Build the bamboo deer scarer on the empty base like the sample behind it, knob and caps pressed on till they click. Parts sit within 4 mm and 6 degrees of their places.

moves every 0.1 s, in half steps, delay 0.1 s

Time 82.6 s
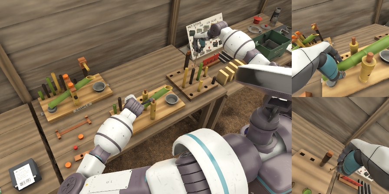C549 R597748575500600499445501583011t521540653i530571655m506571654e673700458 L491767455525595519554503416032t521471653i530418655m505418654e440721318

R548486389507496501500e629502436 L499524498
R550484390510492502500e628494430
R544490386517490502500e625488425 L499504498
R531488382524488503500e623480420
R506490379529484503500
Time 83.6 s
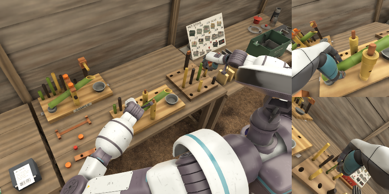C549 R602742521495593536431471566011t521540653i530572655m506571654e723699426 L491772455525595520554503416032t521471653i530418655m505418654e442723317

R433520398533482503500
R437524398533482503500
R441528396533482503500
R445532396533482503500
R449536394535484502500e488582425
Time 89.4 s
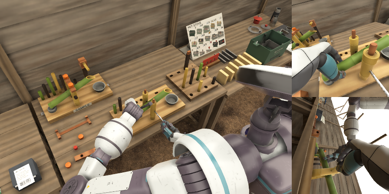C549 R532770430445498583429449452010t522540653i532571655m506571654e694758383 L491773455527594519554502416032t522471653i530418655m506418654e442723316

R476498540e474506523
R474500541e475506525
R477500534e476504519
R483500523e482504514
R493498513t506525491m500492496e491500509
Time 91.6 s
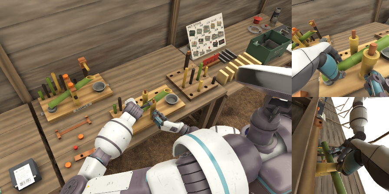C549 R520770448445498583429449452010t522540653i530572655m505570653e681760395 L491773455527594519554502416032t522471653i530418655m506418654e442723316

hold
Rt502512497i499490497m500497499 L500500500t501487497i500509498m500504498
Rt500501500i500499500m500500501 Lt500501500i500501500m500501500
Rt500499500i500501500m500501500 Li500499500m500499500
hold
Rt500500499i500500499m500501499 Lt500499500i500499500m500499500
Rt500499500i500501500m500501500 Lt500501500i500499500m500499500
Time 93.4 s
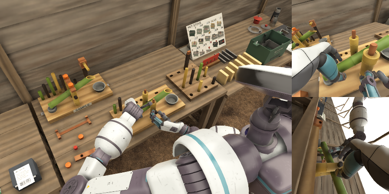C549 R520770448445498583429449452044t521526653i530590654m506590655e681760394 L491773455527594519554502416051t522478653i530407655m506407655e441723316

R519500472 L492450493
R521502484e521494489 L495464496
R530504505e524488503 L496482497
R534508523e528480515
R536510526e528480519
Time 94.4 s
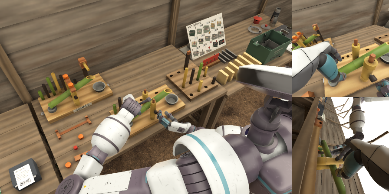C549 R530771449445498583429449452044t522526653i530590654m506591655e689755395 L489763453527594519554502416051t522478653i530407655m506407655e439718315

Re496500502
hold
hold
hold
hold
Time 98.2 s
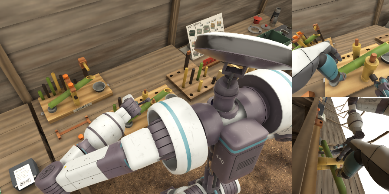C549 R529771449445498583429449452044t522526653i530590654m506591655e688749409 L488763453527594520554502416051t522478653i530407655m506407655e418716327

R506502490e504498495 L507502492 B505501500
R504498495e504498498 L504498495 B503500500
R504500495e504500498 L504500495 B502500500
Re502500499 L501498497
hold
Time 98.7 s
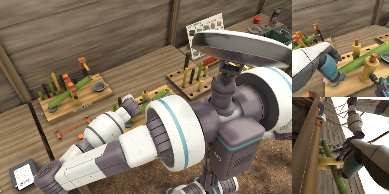C549 R529772449445499583429449452044t522526653i530590654m506591655e688749410 L488763453527594520554502416051t522478653i530407655m506407655e417716329

hold
hold
hold
hold
L483502489t499497500i500503500m500502500
L463506477t499494500i500506500m500505500
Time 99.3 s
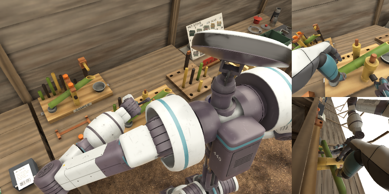C549 R529772449445498583429449452044t522526653i530590654m506591655e688749410 L488763453527594520554502416050t522477653i530407655m506407655e416715328

L437512461497504504500i500506500
L420518452497506506500t500495500i500505500m500505500
L406522446496508509500m500501500
L403526445496508509500t501490498i500508498m500504499
L402530447494508510500t500499500i500500499m500501500
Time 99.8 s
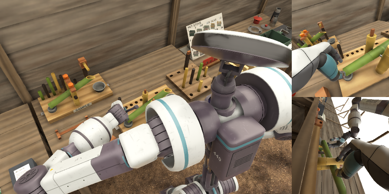C549 R529772449445498583429449451044t522526653i530590654m506591655e688749411 L470767443523596516550503413037t521471653i530414655m506413654e411698316

L401532448492508511500i500498500
L401530448493510513500i500496501
L401530448495510512500
L402530447495510512500
L402530447492510511500
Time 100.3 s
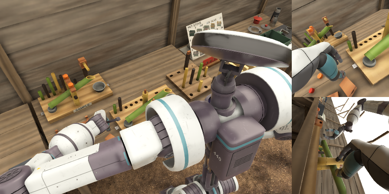C549 R529772449445498583429449452044t522526653i530590654m506591655e688749411 L445775430514598510542503410035t521470653i530414655m506414654e407675305

L402530447492510511500
L403530449494510510500
L403530449495508512500
L402530447495508512500
L405530448494508510500
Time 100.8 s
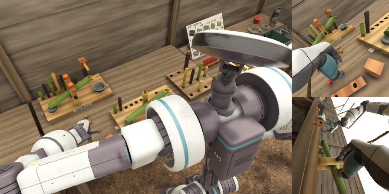C549 R529772449445498583429449452044t522526653i530590654m506591655e688749410 L420783417505600504534502406036t521470653i530414655m506414654e407659301

L413526455495506507500
L434520465
L456514476499502503500
L477508487
hold
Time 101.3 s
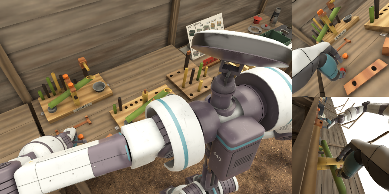C549 R529772449445498583429449452044t522526653i530590654m506591655e688749410 L402788408501600501530501405036t521470653i530414655m506414654e407654301

hold
hold
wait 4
L501500502
hold
hold
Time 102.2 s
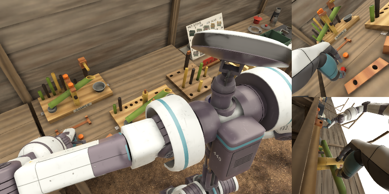C549 R529772449445498583429449452044t522526653i530590654m506591655e688749410 L402788407501600501530501405036t521470653i530414655m506414654e407654301

hold
L502516499
L502532499500498500500
L502540499
L498532501
L498518501
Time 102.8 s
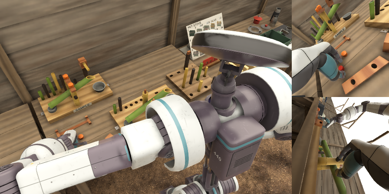C549 R529772449445498583429449452044t522526653i530590654m506591655e688749410 L402793407501600501531501405036t521470653i530414655m506414654e407659301

hold
hold
hold
hold
Lt500498500i500502500m500502500
Lt500494500i500505500m500505500
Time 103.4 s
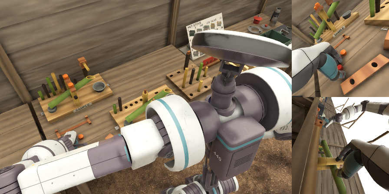C549 R529772449445498583429449452044t522526653i530590654m506591655e688749410 L402795408501600501531501405036t521470653i530414655m506414654e407661301

Li500505500
Lt500495500i500505500m500505500
Lt500496500i500505500m500505500
Lt500496500i500505500m500505500
Lt500496500i500505500m500505500
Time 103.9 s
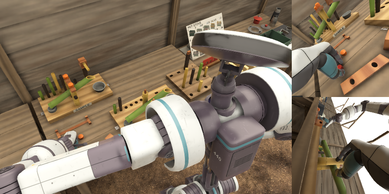C549 R529772449445498583429449452044t522526653i530590654m506591655e688749410 L402795408501600501531501405021t521463653i530421655m506421655e407661301

Lt500496500i500506500m500505500
Lt500496500i500506500m500505500
Lt500501500i500506500m500500499
L500502500t500494499i500503499m500502499
Lt501484495i500508496m501505498
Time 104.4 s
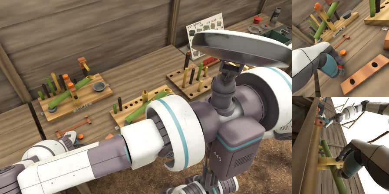C549 R529772449445498583429449452044t522526653i530590654m506591655e688749410 L402795408501600501531501405014t522461654i530428655m505426654e407661301

Lt502479494i500510496m501506498
Lm501506497
L500498500m500508497
R503500501 L501488502i499510496
R504500503 L502476504
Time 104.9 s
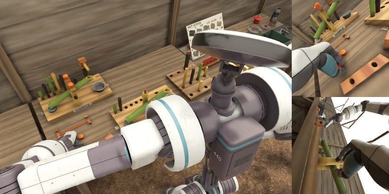C549 R529772449445498583429449452044t522526653i530590654m506591655e689749410 L402795408501600501531501405009t522458653i530429654m505425655e407660301

R504500503 L505464513496500497500
L512460523491500496500
L523466540486500491500t501481494m501508497
L529474550483500489500t501483494
L533478557481500485500t501481494
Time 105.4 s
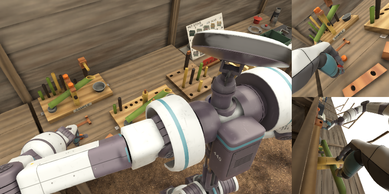C549 R530772450445498583429449452044t522526653i530590654m506591655e689748411 L405787413504600495531494405009t522458653i530430654m505426655e407658302

L536476569476500485500t501483494
L547476588472500481500e500622552
L555476604468500478500t501482493m501509496e503642582
L557476612467500477500t502479493i499512496m501510496e507642612
L558478614466500479500t502477492i499513495
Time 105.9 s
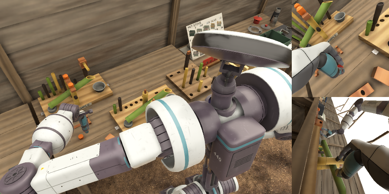C549 R529772449445498583429449452044t522526653i530590654m506591655e689748411 L417781432520594473528468410009t522458653i530429654m505426655e407683311

L557478612466500479500t502476491i499514494m501511495
L559478611466500479500
L558480610466500479500t501479493i499512496m501510496
L560484611466500479500t502477492i499513495
L561484608466500479500t502476491i499514495m501511495
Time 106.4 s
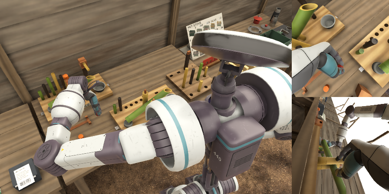C549 R529772450445498583429449452044t522526653i530590654m506591655e689748410 L434774461538574445518436425009t522457653i530430654m506426655e415712357

L568486604466500479500
L573488600466502479500t501479493i500512496m501510496
L582490590466502479500t502477492i500513495e563506650
L592492576466500479500t502476491i499514494m501511495e560488636
L602492557469500480500e547474611
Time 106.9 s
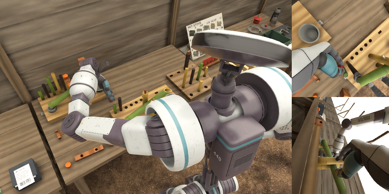C549 R529772450445498583429449452044t522526653i530590654m506591655e689748410 L451770482549549428504417445009t522457653i531430654m506426655e427716390

L609490535470500482500t501483494i499509496m500509496e537464587
L614496519469500480500t501481494i499510496m501510496e532470574
L617502511468500478500t501478492i499512495e542484566
L609504515469498480500t502476491i499514495m501511495e551494566
L600508518472498481500e562506562
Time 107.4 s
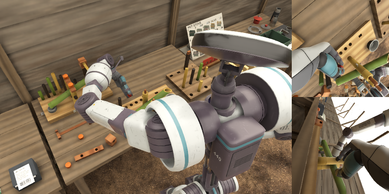C549 R529772450445498583429449452044t522526653i530590654m506591655e689748411 L483768489555515418486405473009t522457653i530430654m506426655e441710416

L576510512478498484500e551510545
L555510498485500490500t501483494i500509496m501509496e527506522
L528504492493500495500t501482494i500510496e504496507
L510500493t501483495i500509497
Lt501481494i499510497m501510496
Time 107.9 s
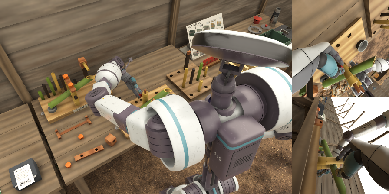C549 R530772450445498583429449452044t522526653i530590654m506591655e689748411 L495768490556500417478404485009t522458653i530430654m505426655e448711422

L500500500t501483495i499509497m501509496
hold
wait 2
R500500500
hold
hold
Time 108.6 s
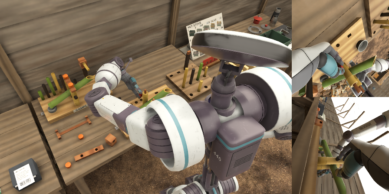C549 R529772450445498583429449452044t522526653i530590654m506591655e689748411 L495768489556500417478404485009t522458653i530430654m506426655e447711422

R503500501
hold
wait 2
L501500497
L504500495
L507500492
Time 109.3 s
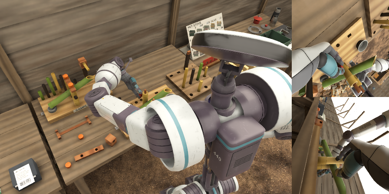C549 R530772450445498583429449452044t522526653i530590654m506591655e689748411 L495768489556501417478404485009t522458653i530430654m506426655e447711422

L509498491
L508500489
L506500490
L503502494
hold
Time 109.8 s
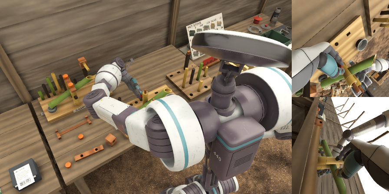C549 R530772450445498583429449452044t522526653i530590654m506591655e689748411 L497768487556501417478404484009t522458653i530430654m506426655e445712419

hold
hold
hold
L503500494
L506500490
hold
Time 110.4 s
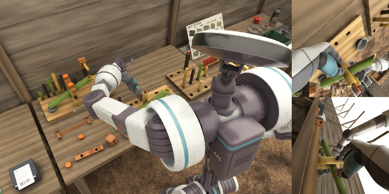C549 R530772450445498583429449452044t522526653i530590654m506591655e689748411 L498768486556500417478404485009t522458653i530430654m506426655e445712419

Lt501481494m501509496
Lt501478492i499511496m501510495
Lt501482494i499508497m500509496
hold
Lt500491497i500504498m500505498
Lt500501500i501500500m501500500
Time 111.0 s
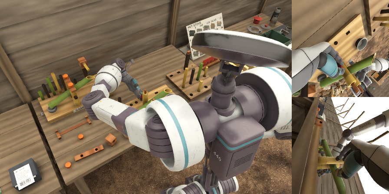C549 R530772450445498583429449452044t522526653i530590654m506591655e689748411 L498768485556500417478404485009t522458653i530430654m505426654e444712418

Lm501499500
Li500499500m501499500
Lt500500499i499499500m500499500
L502500499t500501500i499498500m500499500
Lt500504500i500494500m500495500
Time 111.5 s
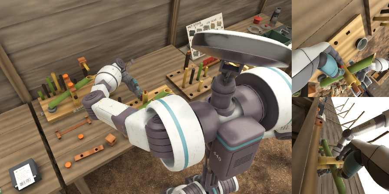C549 R530772450445498583429449452044t522526653i530590654m506591655e689748411 L498768485556501417478404485013t522460653i530428654m506424655e444712418

Lt500509500i500487500m500491499
Lt499511500i500486500m500489499
Lt499511500i500487500m500489500
Lt500510500i500490500m500490500
Lt500510500i500490500m500490500
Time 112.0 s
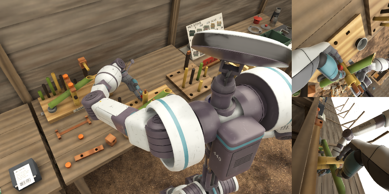C549 R530772450445498583429449452044t522526653i530590654m506591655e689748411 L498768485556501417478404485041t521473653i530412654m506411654e444712418

Lt500508500i500492500m500492500
hold
hold
hold
L495500507
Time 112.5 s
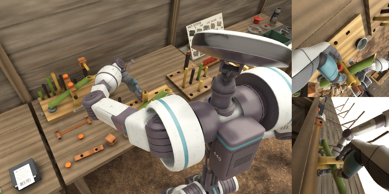C549 R530772450445498583429449452044t522526653i530590654m506591655e689748411 L498768485556501417478404485059t521482653i530402654m506402654e444712418

L487500518
R499502498 L480496526
L476490524
R500500500 L476476510
L475462495e476474492
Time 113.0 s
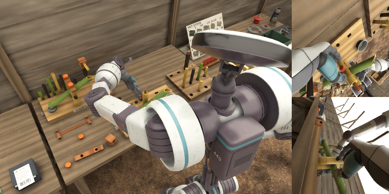C549 R530772450445498583429449452044t522526653i530590654m506591655e689748411 L494767490556500417478404485059t521482653i530402654m506401654e447711422

L476460485e463466486
L484468483e467470485
R499502503 L498484483e476484485
R495502512 L508492485
R491502518 L511500483
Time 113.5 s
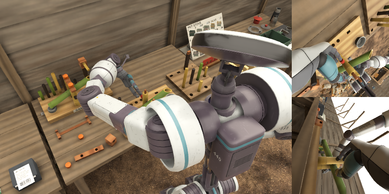C549 R530772450445498583429449452044t522526653i530590654m506591655e689748411 L491759486556501417478404484059t521482653i530402654m506401654e440705419

R490502519 L513502482
R490502523i500500501 L515502476i499499501
R488502529 L517502473
R487500532 L519504472
hold
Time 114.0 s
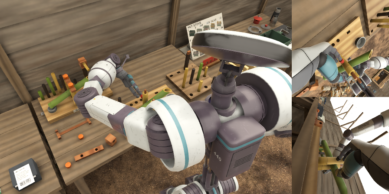C549 R529772450442498581431449449044t522526653i529591654m506591655e689747414 L491759485558504419480404481059t521482653i530403653m506401654e437704416

Li500498502
R486500530i501500502
L518506475
Ri501499502 Li499499502
hold
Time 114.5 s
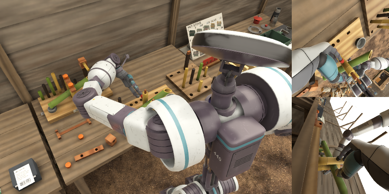C549 R529772450441498581431449448045t522526653i530592655m506591655e689747416 L491759485559506419481404479060t521482653i530402654m506401654e436704415

Ri501497501
R489498526i501495501 L516508478t500497500i500503500m500503500
R493498517 L509508486t500493500i500506500m500506500
R497498508i500493500 L503506496t500490500i500510500m500509500
R500498500 L497502504t500499500i500503500m500502500
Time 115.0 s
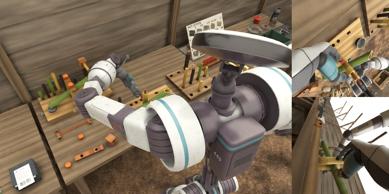C549 R529772450441498581431449449045t522526653i530592656m506591655e689746416 L491760486558504419480404481052t521478653i530405654m506406654e437704416

R502498495i500496499 L498504510t501495500i500503500m500501500
R503500492 L499510514t501486497i500509498m500504499
R504500491i500502499 L505524518t502476495i499515497m500508498
L516538518t500502500i500499500m500500501
Ri499503500 L526544511t499508502i500497501m500500501
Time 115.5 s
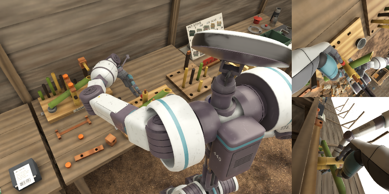C549 R530772449444498583429449451043t522526653i530588655m506591655e689748412 L491763489556501417478404484022t523459650i530419652m506413653e442705421

L528534497t499506502i500497501
Ri500501500 L524518485t500490498i500507499m500504499e493506490
L519506476t500501501i500500501m500502500
L515502476t500505501
L509500486
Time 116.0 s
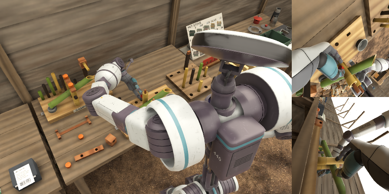C549 R530772449445498583429449452044t522526653i530590655m506591655e689748411 L497768486556501417478404485032t522467653i530415654m506414654e444709420

hold
hold
hold
hold
Lt500499500i500502500m500501500
Lt500495500i500506500m500504500
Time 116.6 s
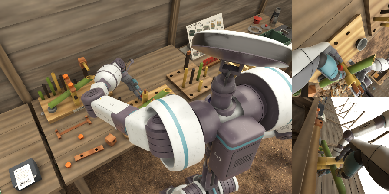C549 R530772449445498583429449452044t522526653i530590655m506591655e689748411 L498768486556501417478404485036t521470653i530414655m506413654e444709420

Lm500505500
Lt500495500i500506500m500505500
Lt500496500i500506500m500505500
Lt500497500i500506500m500505500
Lt500496500i500506500m500505500
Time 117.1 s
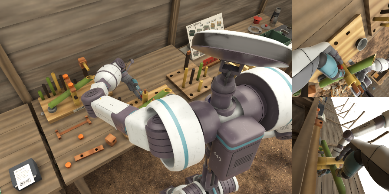C549 R530772449445498583429449452044t522526653i530590655m506591655e689748411 L498768486556500417478404485021t522464653i530423655m506420654e444709420

Lt500496500i500506500m500505500
Lt500496500i500506500m500505500
Lt500501500i500502499m500505500
Lt500496498i500504498m500501499
Lt501485496i500509496m500503498
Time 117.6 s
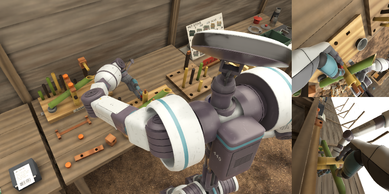C549 R530772449445498583429449452044t522526653i530590655m506591655e689748411 L498768486556500417478404485014t522462654i530429655m506426655e444709420

Lt502476492i499514495m500505497
Lt502478493m501506497
Lm501507497
L497502504t501484495i500511496m501506497
L495502507
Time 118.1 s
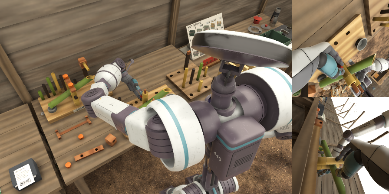C549 R530772449445498583429449452044t522526653i530590655m506591655e689748411 L498768486556500417478404485010t522459653i530431654m506426654e444709420

Lt502482494
Lt502479493i499512495m500507497
Lt503477492i499514495m500508497
Lt503476491i499514494m500509496
hold
